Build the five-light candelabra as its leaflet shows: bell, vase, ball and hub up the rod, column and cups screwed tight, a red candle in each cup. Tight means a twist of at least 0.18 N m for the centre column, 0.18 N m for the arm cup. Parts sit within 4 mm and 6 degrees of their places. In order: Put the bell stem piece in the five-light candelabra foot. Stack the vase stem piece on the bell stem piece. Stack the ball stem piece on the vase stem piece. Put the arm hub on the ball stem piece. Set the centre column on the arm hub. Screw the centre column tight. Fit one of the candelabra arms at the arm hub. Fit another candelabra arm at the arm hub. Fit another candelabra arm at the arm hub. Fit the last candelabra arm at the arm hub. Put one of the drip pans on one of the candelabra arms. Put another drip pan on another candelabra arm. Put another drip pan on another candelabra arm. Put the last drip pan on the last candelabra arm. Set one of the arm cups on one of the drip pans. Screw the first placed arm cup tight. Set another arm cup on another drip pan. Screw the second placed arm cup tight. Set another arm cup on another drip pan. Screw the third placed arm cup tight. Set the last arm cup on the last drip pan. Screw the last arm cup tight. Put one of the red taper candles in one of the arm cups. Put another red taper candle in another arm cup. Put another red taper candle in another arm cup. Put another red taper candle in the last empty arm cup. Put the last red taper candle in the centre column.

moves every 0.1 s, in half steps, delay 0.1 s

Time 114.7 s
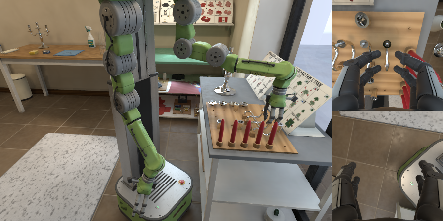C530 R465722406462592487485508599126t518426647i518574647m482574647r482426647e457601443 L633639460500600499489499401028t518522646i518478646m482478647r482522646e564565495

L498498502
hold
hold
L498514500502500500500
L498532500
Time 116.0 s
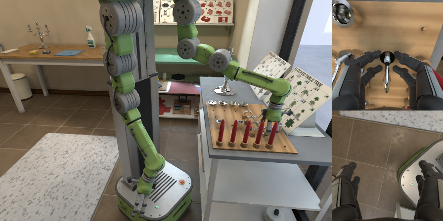C530 R465722406462592487485508599126t518426647i518574647m482574647r482426647e457601443 L633659461499600501490501401021t518519646i518481646m482482647r482519646e568571493

Lt500496500i500504500m500505500r500496500
Lt500496500i500504500m500505500r500496500
Lt500496500i500504500m500505500r500496500
Lt500496500i500504500m500502500r500496500
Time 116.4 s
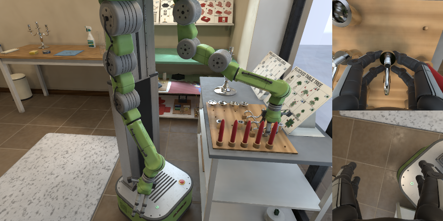C530 R465722406462592487485508599126t518426647i518574647m482574647r482426647e457601443 L633659461500600501489501401013t518514646i518485646m482487647r482515646e567571493

Lt500501500i500504500m500500499r500496500
Lt500496498i500506498m500508497r500494498
Lt500486494i500519491m500523490r500481491
Lt500477488i500530482m500534481r500470482
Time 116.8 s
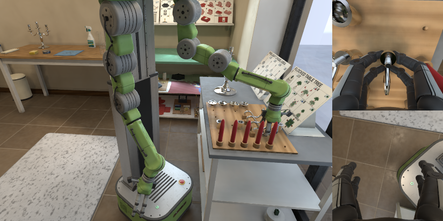C530 R465722406462592487485508599126t518426647i518574647m482574647r482426647e457601443 L633659461500600501490501401009t518513646i518488646m482488647r482512647e567571493

Lt500475486i500533479m500536477r500466478
L498488502m500535478r500467479
L498474500i500532480
L500456500t500477487
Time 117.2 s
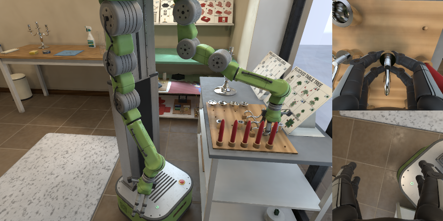C530 R465722406462592487485508599126t518426647i518574647m482574647r482426647e457601443 L633658461500600501489501401005t519510646i518489645m482489646r482511645e567571493

L500446500
L498452500
L498464502
L498482502
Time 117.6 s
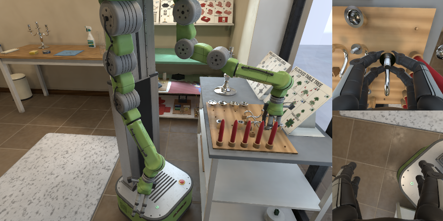C530 R465722406462592487485508599126t518426647i518574647m482574647r482426647e457601443 L633649461500600500490501401005t519510646i518489645m482489646r482511645e566568494

hold
hold
L498496500
R498490500e500490500 L498488500e500494500
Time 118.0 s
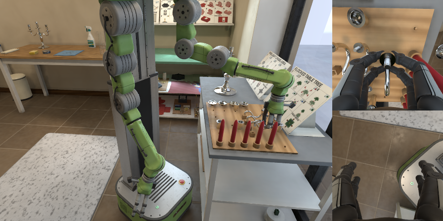C530 R465722406462592487485508599126t518426647i518574647m482574647r482426647e457601443 L633647461500600501490501401005t519510646i518489645m482489646r482511645e565567494

R498474500e500474500 L498472500e500478500
R500458500e498460502 L498456502e500462500
R500448500e494456506 L498446502e500454500
R500448502e494456506 L498448502e500454500
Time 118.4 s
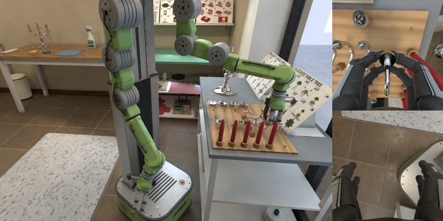C530 R465716405462592487485508599126t518426647i518574647m482574647r482426647e456597444 L633641461500600501490501401005t519510646i518489645m482489646r482511645e565563494

R498452502e498456502 L500452500e502456500
R498458500e502456498 L498458500e502456500
R498468500e511460491 L500466500e502460498
Re511476489 Le502476500
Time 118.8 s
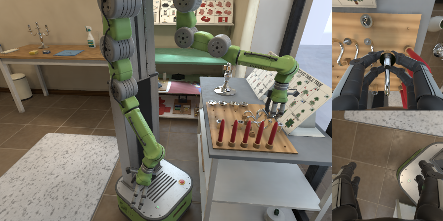C530 R465706405463592487485508599126t518426647i518574647m482574647r482426647e455587444 L633631461500600501490501401005t519510646i518489645m482489646r482511645e565554494

hold
L496500502
R500498500
hold
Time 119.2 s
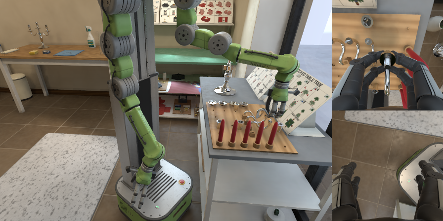C530 R465706406462592487485508599126t518426647i518574647m482574647r482426647e457584443 L633631461500600501490501401005t519510646i518489645m482489646r482511645e565551494

L498494506500502500500
L496488526500510500500
L495482550500520500500
L491476574500530500500
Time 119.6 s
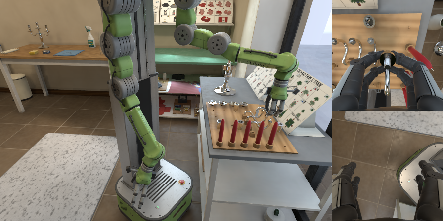C530 R465706405462592487485508599126t518426647i518574647m482574647r482426647e457584443 L633629464500600501485501401005t519510646i518489645m482489646r482511645e565551495

L490468592500536500500
L488466599500538500500
L486470599500540500500
L486472599500540500500
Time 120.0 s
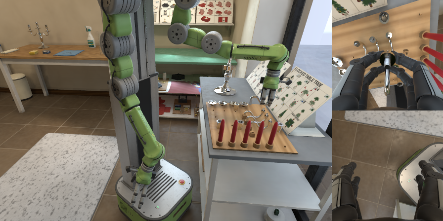C530 R465705406462592487485508599126t518426647i518574647m482574647r482426647e457584443 L631623483501600500460500408005t519510646i518489645m482489646r482511645e558551503

L485474601502540502500
L483476601502540502500
L483478601502540500500
L481480601502540500500
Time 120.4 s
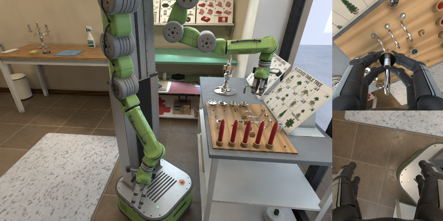C530 R465706406462592487485508599126t518426647i518574647m482574647r482426647e457584443 L628618503500600499435500424005t519510646i518489645m482490646r482511645e552552510

L481482603502540500500
L479484603502540500500
L477486603502540500500
L475486601502540502500e495510520
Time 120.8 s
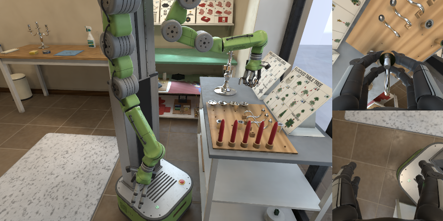C530 R465705406462592487485508599126t518426647i518574647m482574647r482426647e457584443 L624615525501600499416500445005t519510645i518489645m482490646r482511645e548552515

L473486600502540502500e497510522
Re502498498 L470484598502540500500e495508520
L466482598502540500500e495504522
L464482596502540500500e499502522
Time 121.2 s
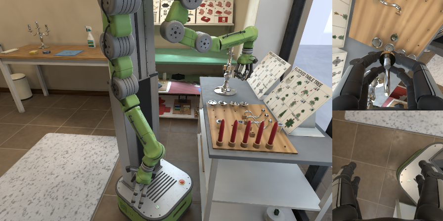C530 R465705406462592487485508599126t518426647i518574647m482574647r482426647e456585443 L619612545500600499404500472005t519510645i518489645m482490646r482511645e546554519

L466482596502540500500e502502526
Re498500502 L466480596502540500500e508504529
L468480596502540502500
L468480596502540502500
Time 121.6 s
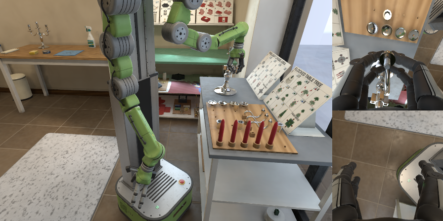C530 R465705406463592487485508599126t518426647i518574647m482574647r482426647e456585443 L611608566500600499400500500005t519510645i518489645m482490646r482511645e546555525

L470482594502538500500
L475484583502532500500
L480486565502526500500
L488490535502516500500
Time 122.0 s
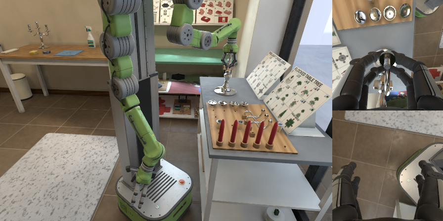C530 R465705406462592487485508599126t518426647i518574647m482574647r482426647e457585443 L606605584500600499403500526005t519510645i518489645m482490646r482511645e549554533

hold
L498498498
hold
hold
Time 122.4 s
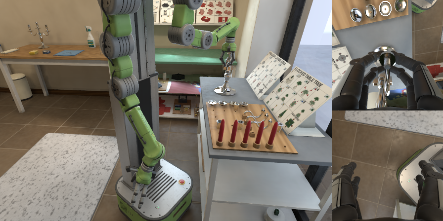C530 R465705406462592487485508599126t518426647i518574647m482574647r482426647e457585443 L605604587500600500405500530005t519510645i518489645m482490646r482511645e550554535

hold
L498498498
hold
hold
hold
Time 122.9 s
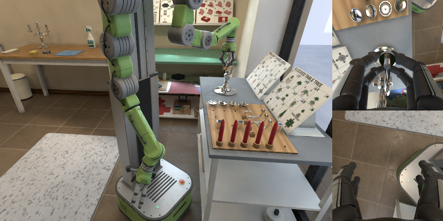C530 R465705406462592487485508599126t518426647i518574647m482574647r482426647e457585443 L605604587500600500405500530005t519510645i518489645m482490646r482511645e550554535

L516498507498496500500
L531502514498492498500
L533510514498492498500
L521518509500494498500
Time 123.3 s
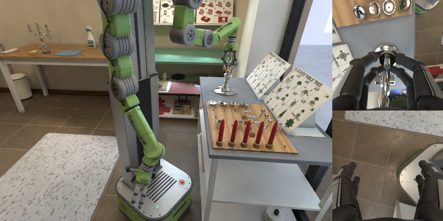C530 R465705406463592487485508599126t518426647i518574647m482574647r482426647e457585443 L609605589500600499404501527005t519510645i518489645m482490646r482511645e553553537

L510510505
hold
L496496498
hold
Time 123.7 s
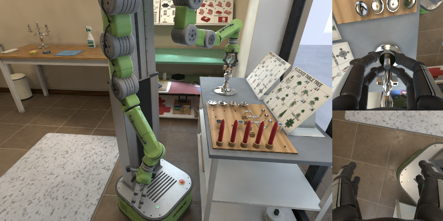C530 R465705406462592487485508599126t518426647i518574647m482574647r482426647e457585443 L612607590501600499403501525005t519510645i518489645m482490646r482511645e555553539

hold
hold
L500500500
L500502500
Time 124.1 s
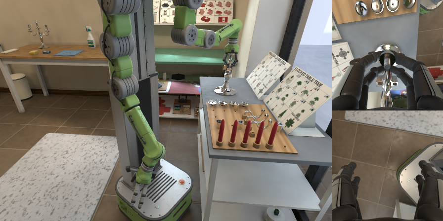C530 R465705406462592487485508599126t518426647i518574647m482574647r482426647e457585443 L612607590501600499403501525005t519510645i518489645m482490646r482511645e555553539

L498506500
L498510500
L498512500
L498510502
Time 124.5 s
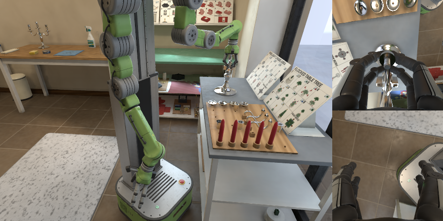C530 R465705406462592487485508599126t518426647i518574647m482574647r482426647e457585443 L612609590501600499403501525005t519510645i518489645m482490646r482511645e555554539

L498506500
L498502500
hold
hold
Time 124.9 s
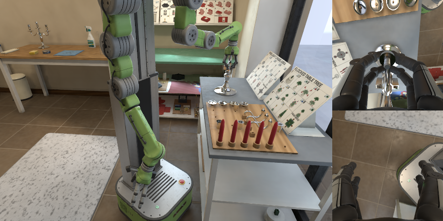C530 R465705406462592487485508599126t518426647i518574647m482574647r482426647e457585443 L612611590501600499403501525005t519510645i518489645m482489646r482511645e555555539

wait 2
L498508500
L498520500
L498520498
L498512498
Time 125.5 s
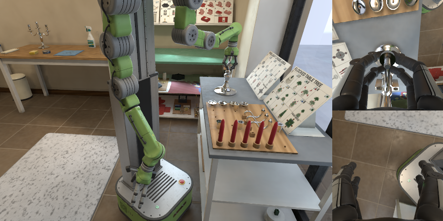C530 R465705406462592487485508599126t518426647i518574647m482574647r482426647e457585443 L612613591501600499403501525005t519510646i518489645m482489646r482511645e555556539

L498506498
hold
hold
hold
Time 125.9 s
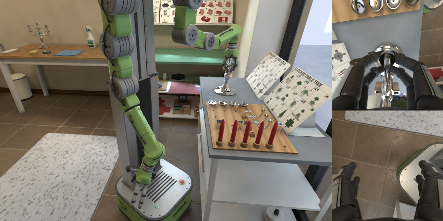C530 R465705406462592487485508599126t518426647i518574647m482574647r482426647e457585443 L612615590501600499403501525005t519510645i518489645m482489646r482511645e555556539

L498498500
L498500500
Lt499478488i501533480m501534479r501467480
Lt499483492i501526486m501527486r501474486
Lt500494497i500509496m500510496r500491496
Lt501500500i500499500m500499500r500501500
Lt501501500i500499500m500499500r500501500
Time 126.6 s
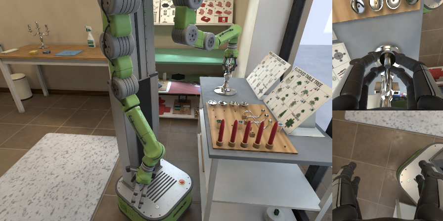C530 R465705406462592487485508599126t518426647i518574647m482574647r482426647e457585443 L612615590501600499403501525008t519512646i518488646m482488647r482512646e555556539

Lt500501500i500499500m500499500r500501500
Lt500502500i500499500m500499500r500502500
Lt500506500i500495500m500493500r500505500
Lt500507500i500494500m500492499r500507500
Lt500505500m500494499r500505500
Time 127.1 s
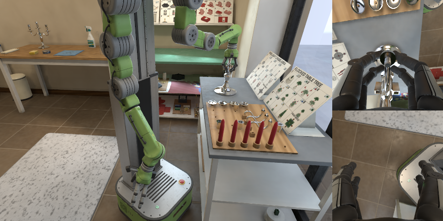C530 R465705406462592487485508599126t518426647i518574647m482574647r482426647e457585443 L612615591501600499403501525016t519516646i518485646m482484647r482516646e555556539

Lm500497500
hold
Lr500500501
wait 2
L498474498
L498450498
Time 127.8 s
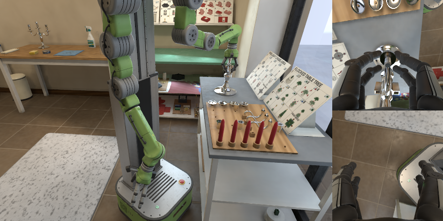C530 R465705406462592487485508599126t518426647i518574647m482574647r482426647e457585443 L612615591501600499403501525023t519520646i518481646m482480646r482520647e555556539

L498434498
L498430496498498500500t500502500i500497500m500498500r500502499
L503426486498490500500
L508424472500480500500r500502500
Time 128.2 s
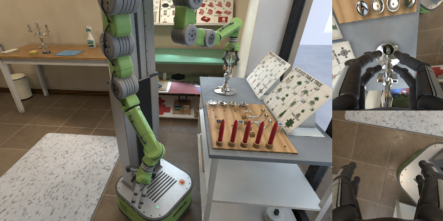C530 R465705406462592487485508599126t518426647i518574647m482574647r482426647e457585443 L612603590501600499403502524024t519520646i518480646m482479647r482520647e555551539

L513432447500470502500
L521446423498464502500e500470470
L526466407498462502500e498490464
L528486402498462500500e498506462
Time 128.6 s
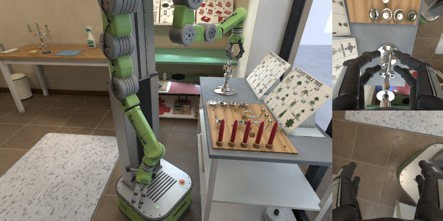C530 R465705406462592487485508599126t518426647i518574647m482574647r482426647e457584443 L615590580501600500400501505028t519522646i518478646m482478647r482522647e555544534

L529508398498462500500e496514462
Re498500502 L527522398498460500500e494522462
L523530399498460500500e494520464
L520536401498460500500e490516467
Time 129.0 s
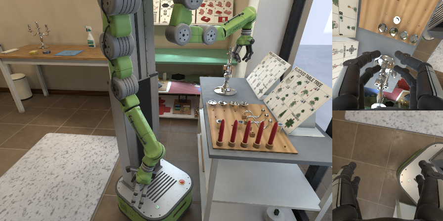C530 R465705405462592487485508599126t518426647i518574647m482574647r482426647e456585443 L621590560501600500402501478028t519522646i518478646m482478647r482522647e553547526

L516544403498462502500e490514469
L512548407498462500500
L512550409500462500500
L512550409500462500500
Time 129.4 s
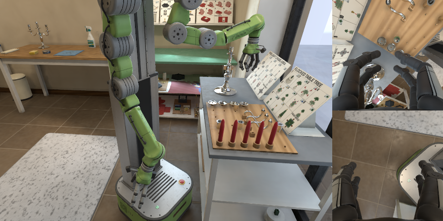C530 R465705406462592487485508599126t518426647i518574647m482574647r482426647e456585443 L625599539501600500413501451028t519522646i518478646m482478647r482522647e551550520

L512552409498462500500
L512552409498462498500
L512554411498462498500
L510554410498460498500
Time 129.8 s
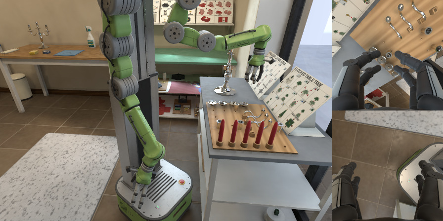C530 R465705406462592487485508599126t518426647i518574647m482574647r482426647e456585443 L628610520500600501429500429028t519522646i518478646m482478647r482522647e551552515

L510554412498460500500
L512554411498462500500
L512556411498462500500
L512556411498462498500
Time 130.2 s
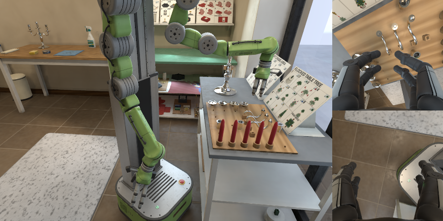C530 R465705406462592487485508599126t518426647i518574647m482574647r482426647e456585443 L630622502500600500452500412028t519522646i518478646m482478647r482522647e554554510

L514554413498462498500
L514552415498462498500
L511544427498468498500
L508534444498476498500
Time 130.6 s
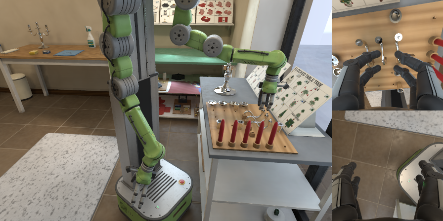C530 R465705406462592487485508599126t518426647i518574647m482574647r482426647e456585443 L633633483499600500478500402028t519522646i518478646m482478647r482522647e561556503

L504518468498486498500
hold
hold
hold
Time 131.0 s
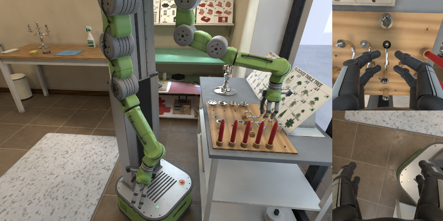C530 R465705405462592487485508599126t518426647i518574647m482574647r482426647e456585444 L635638475500600500490500401028t519522646i518478646m482478647r482522647e564556500

L498498502500500500500
L500500500
L500514500
L498530502
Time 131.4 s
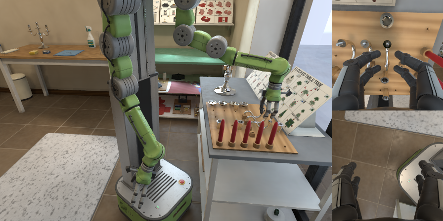C530 R465705406462592487485508599126t518426647i518574647m482574647r482426647e456585443 L634638475500600500490500401028t519522646i518478646m482478647r482522647e564556500

L498548504
L498560502
L498566502
L498562502t500498500i500502500m500503500r500497500
